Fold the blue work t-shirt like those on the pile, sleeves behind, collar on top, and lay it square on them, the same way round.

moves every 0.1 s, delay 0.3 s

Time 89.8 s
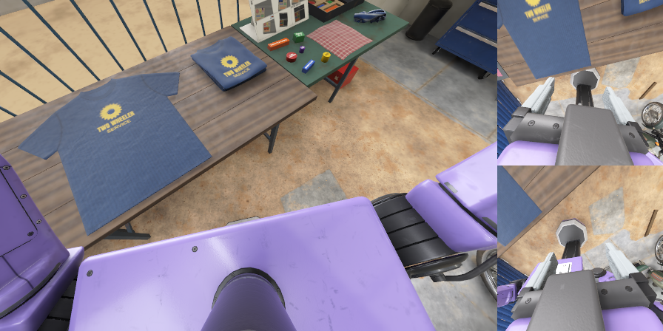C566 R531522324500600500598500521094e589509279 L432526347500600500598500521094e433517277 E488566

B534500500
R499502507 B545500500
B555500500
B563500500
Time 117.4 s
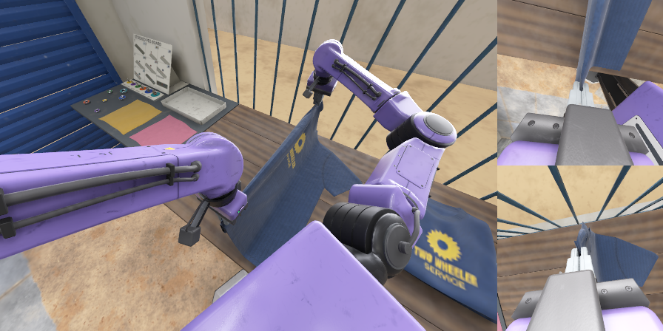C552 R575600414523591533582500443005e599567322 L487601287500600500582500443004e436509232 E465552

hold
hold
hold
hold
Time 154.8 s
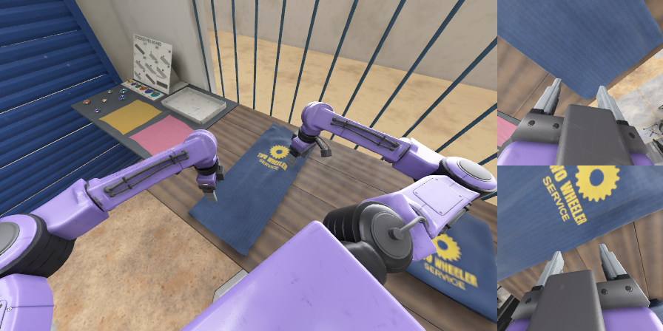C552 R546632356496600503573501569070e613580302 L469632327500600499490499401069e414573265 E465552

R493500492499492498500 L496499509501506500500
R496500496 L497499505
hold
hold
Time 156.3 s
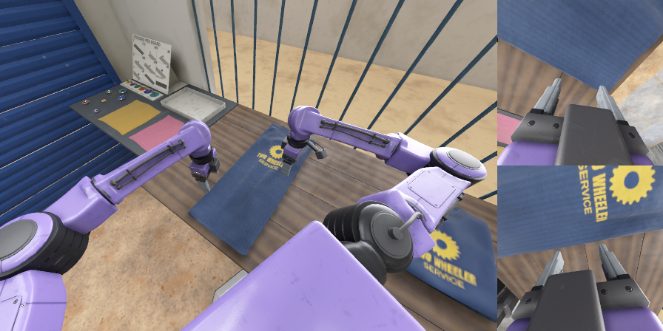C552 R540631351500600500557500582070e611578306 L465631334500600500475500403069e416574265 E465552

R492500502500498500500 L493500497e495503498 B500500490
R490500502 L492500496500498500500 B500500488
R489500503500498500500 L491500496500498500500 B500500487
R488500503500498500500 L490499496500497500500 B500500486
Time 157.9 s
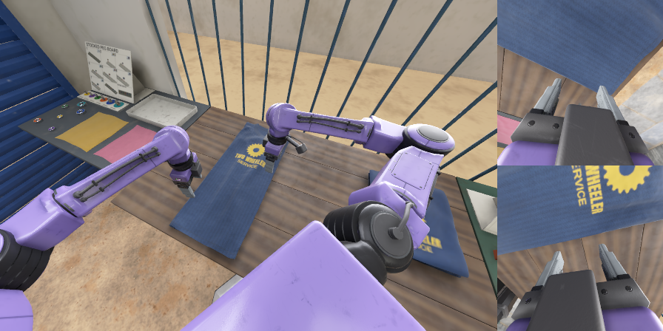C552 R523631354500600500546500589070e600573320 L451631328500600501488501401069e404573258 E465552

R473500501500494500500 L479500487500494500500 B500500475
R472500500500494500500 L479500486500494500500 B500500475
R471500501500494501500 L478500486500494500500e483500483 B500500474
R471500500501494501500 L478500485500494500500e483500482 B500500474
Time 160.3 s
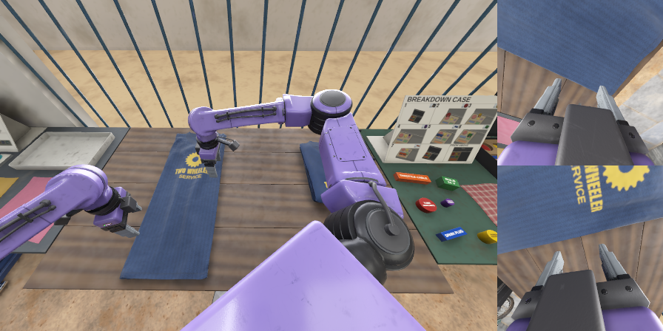C552 R467631349500600500505500600070e550565343 L412632295500600501529501404069e377571218 E465552

R477499491501495500500e478502498 L487500481499495500500 B500500481
R478500491500495500500e479505498 L488500482500495500500 B500500482
R479500491500495500500e480500497 L489499483500495500500 B500500483
R480500491500495500500e481501497 L490499483500495500500 B500500484
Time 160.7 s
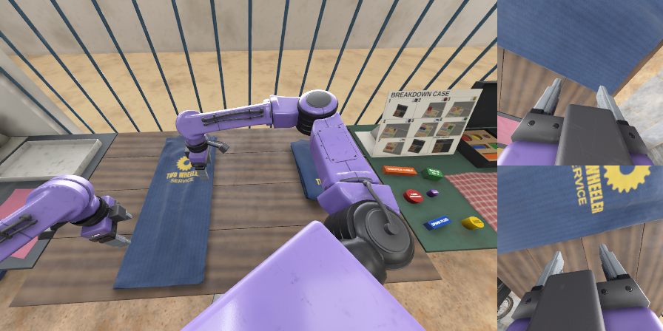C552 R458632345500600500498500600070e541565342 L407632288500600500536500407069e375571210 E465552

R481500491500495501500e482501497 L490500484500496500500 B500500485
R483500492500496501500e483501497 L491500485500496500500 B500500486
R484500492500496500500e486503497 L492500486500496500500 B500500487
R485500492500497500500e486502497 L493500487500496500500 B500500488
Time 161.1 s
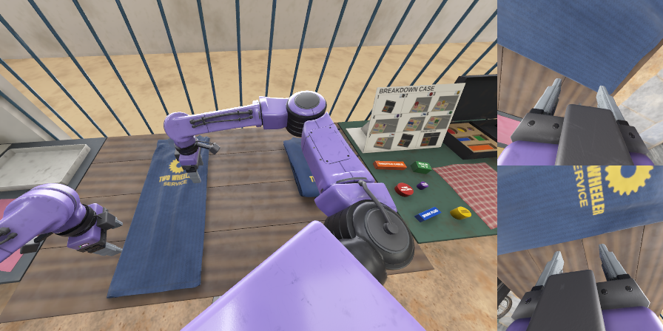C552 R452631343500600500493500600070e535565342 L403631283500600501541500409069e374571204 E465552

R486500493500497500500 L494500487500497500500 B500500489
R487499493500497500500 L494500488500497500500 B500500491
R488500494500497500500 L494500489499497500500 B500500492
R489500494 L495500490 B500500494
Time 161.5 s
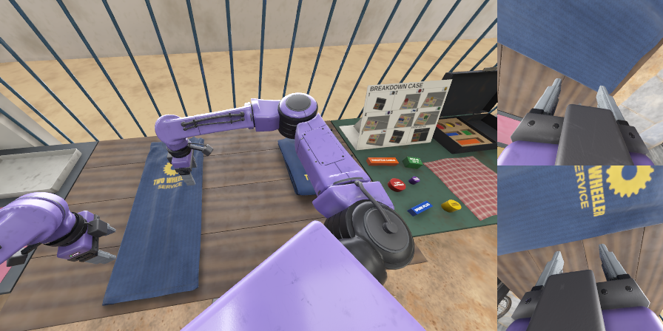C552 R447631340500600500488500599070e530566340 L401631279500600501545501411069e374571199 E465552

R491500495500498501500 L496500491499498500500 B500500495
R493500495500498501500 L497500493500498500500 B500500496
R494500496 L497500494
R495500497500499500500 L498500496
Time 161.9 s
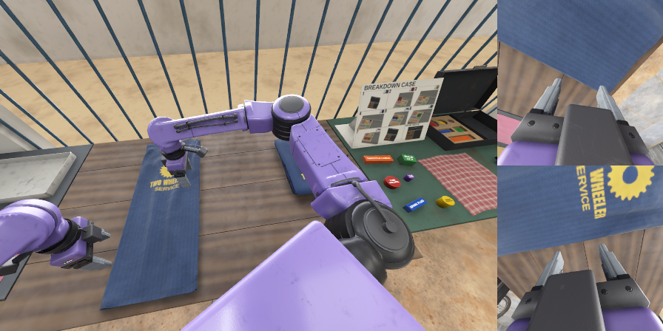C552 R442632338500600500485500599070e525566339 L399632275500600500548500412069e374571194 E465552

R496500498500499500500 L498500496500499500500
R497500498 L499500497
R498500499500499500500 L499500497
hold
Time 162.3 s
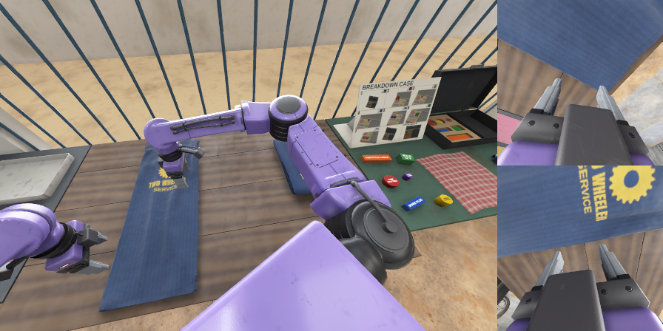C552 R441632337500600500484500599070e524566339 L398632273500600500549500413069e374572193 E465552

hold
hold
hold
E512500
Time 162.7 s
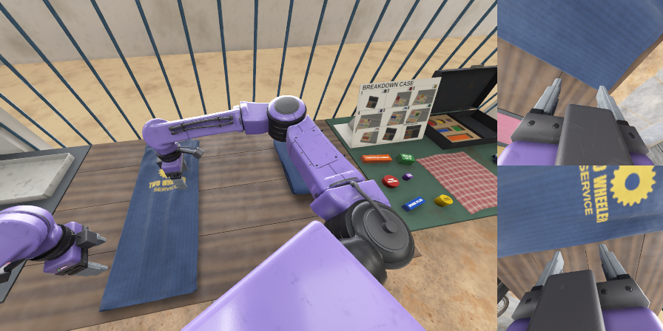C552 R440632337500600500483500599070e523566338 L398632272500600500549500413069e374572192 E465552

E537500
E565500
E579500
E569500
hold
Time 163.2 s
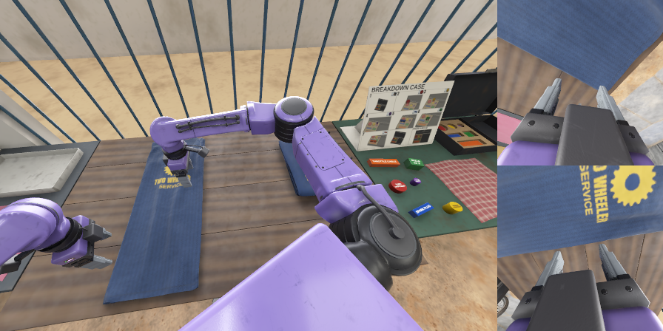C552 R452632342500600500493500600070e535566335 L403632283500600500540500408069e371572205 E471552

hold
hold
hold
hold
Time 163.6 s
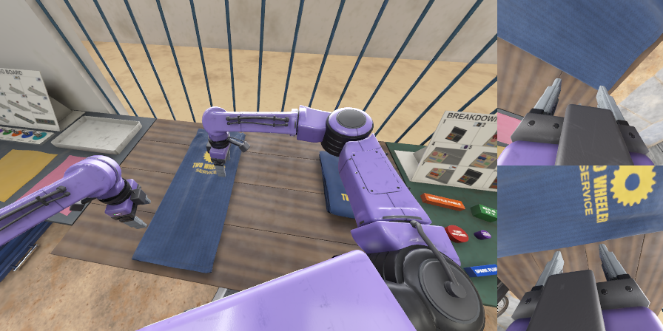C552 R478632351500600500516500599070e557566325 L417632303500600500518500402069e369572235 E484552

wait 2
R500501499 L501500504
R500503499 L502500509500501500500
R499506498 L503500520500503500500
R498509498 L505501529500505500500
R498512497 L506502539500506500500
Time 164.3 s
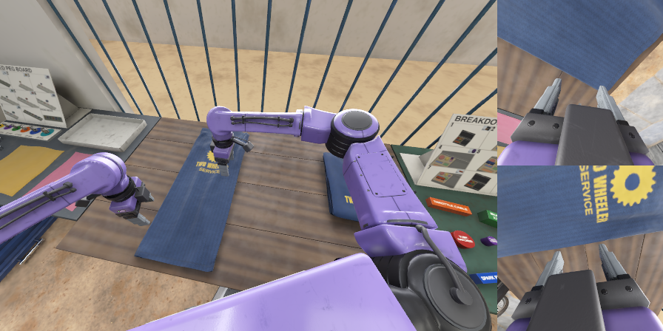C552 R480632351500600500517500598070e559566324 L418632305500600500517500401069e369572237 E485552

R497514497 L508504545500507500500
R498515496 L508506548500507500500e518505541
R498516496 L508507548501508500500
R498517496 L508509546501508500500
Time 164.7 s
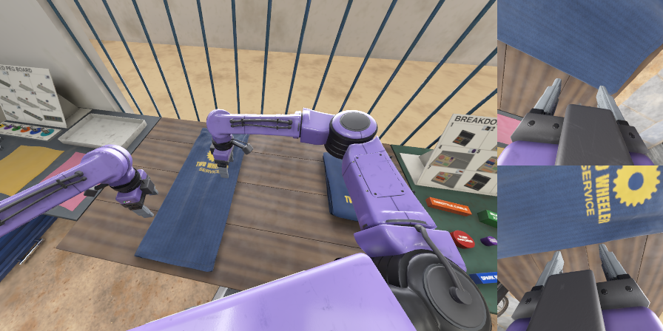C552 R479635350500600500517500598070e558568324 L420632315500600500512500401069e372571248 E485552

R498517496e496511501 L507510543501508500500
R498516496 L507512540501508500500
R498516497 L507513538501508500500
R499517497500501500500 L506515535501508500500
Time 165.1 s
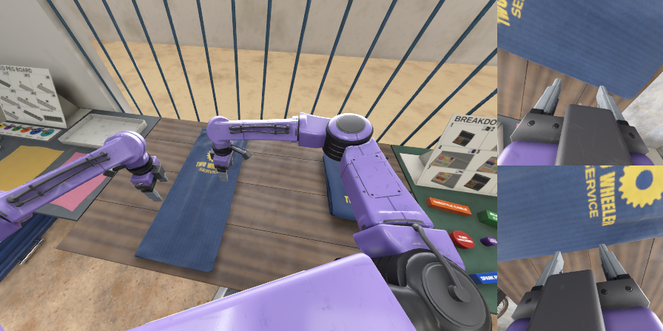C552 R478641349500600500517500598070e557570324 L422635330500600499503499400069e379573260 E485552

R499517498 L506516533501508500500e522514524
R500517498 L505517530501508501500
R500517498 L505518528501508500500
R500517498e498511500 L504522525501507501500
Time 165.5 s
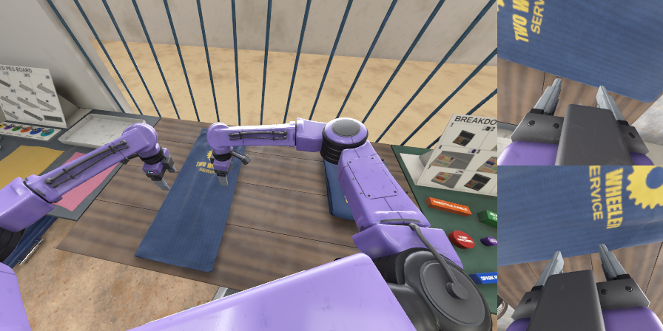C552 R478646348500600500518500598070e556573324 L424639342501600499494500400069e386576269 E485552

R500516498e498512500 L504526523500505500500
R500515498 L503530518500504500500
R500512499 L502530515
R500510500 L501524510501502500500
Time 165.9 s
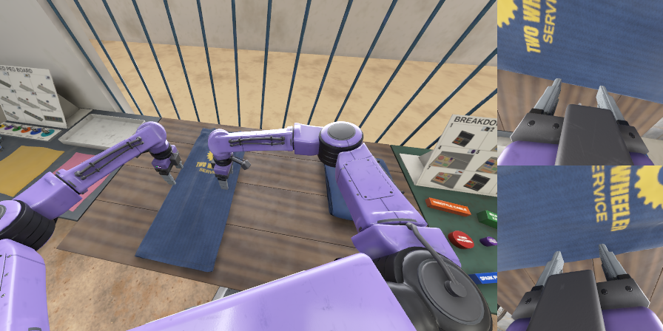C552 R478651347500600500518500598070e556575324 L426645350500600500486500401069e391580274 E485552

L501517506
R500503499 L500509503
R500501499
hold
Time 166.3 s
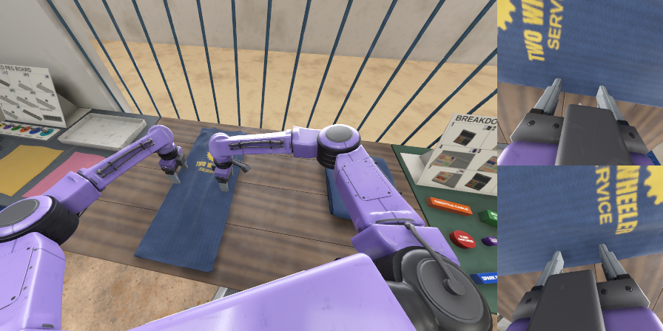C552 R478655347500600500518500598070e555577324 L427654356500600499482499402069e398584278 E485552

hold
hold
R500500500
hold
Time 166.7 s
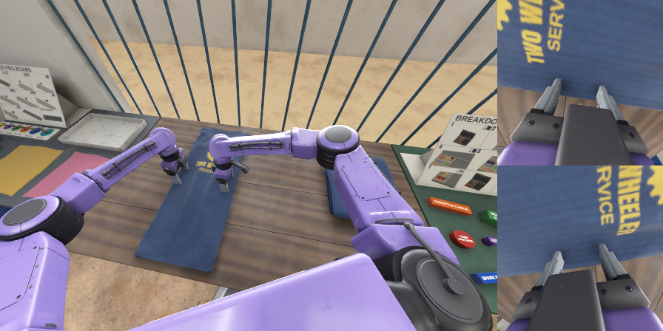C552 R478655347500600500518500598070e555577324 L427655356500600500482500402069e398585279 E485552

hold
R501500500
hold
hold
R500500500
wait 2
R500501500 L500501500
R500503500 L501502500
R500504500 L501503500
R500505500 L500503500
R500505500 L500503500
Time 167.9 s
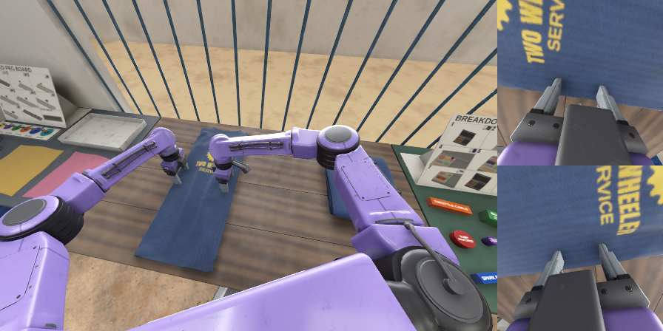C552 R478655347500600500518500598070e555577324 L427655356500600500482500402069e398585279 E485552

R500505499 L500503500
R500505499
R500505500 L500502500
R500505500
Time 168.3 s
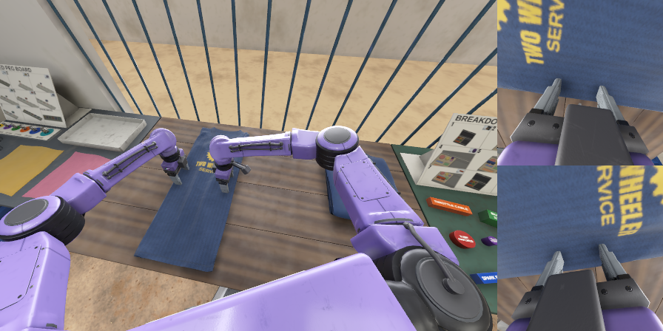C552 R478657347500600500518500598070e555578324 L427656356500600500482500402069e399585279 E485552

R500505500 L500502499
L500502500
L500503500
hold
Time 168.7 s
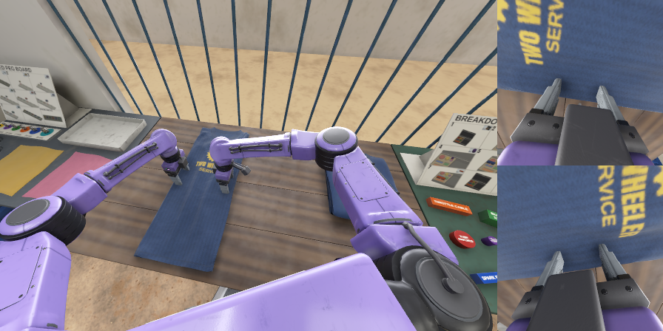C552 R478658347500600500518500598070e555579324 L427657356500600500482500402069e399586279 E485552

L500503501
hold
L499503500
R500503500
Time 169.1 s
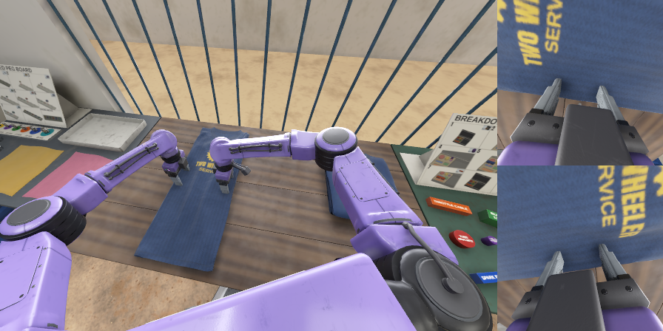C552 R478658347500600500518500598070e555579324 L427658356500600500482500402069e399586279 E485552

L499503500
R500504500 L500503501
hold
L500503501
hold
